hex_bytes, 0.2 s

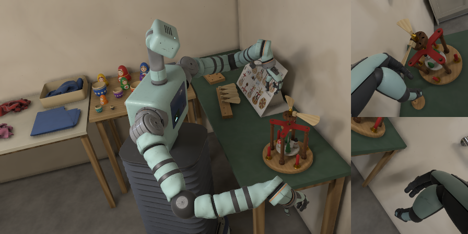R 269 954 708, 0 100 0, 90 0 43, 35, tips 12 15 104, 18 63 106, 4 63 105. L 323 794 1248, -21 97 10, -75 -23 62, 14, tips 13 -21 105, 13 -58 106, 5 -37 62. Base. Camera 1897, -9 57 82, 99 16 0

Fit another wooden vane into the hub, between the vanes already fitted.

8008008008008008009078008008008008008008008008007139FB90B83F7C8936D1980080080080080080080580C813800800800
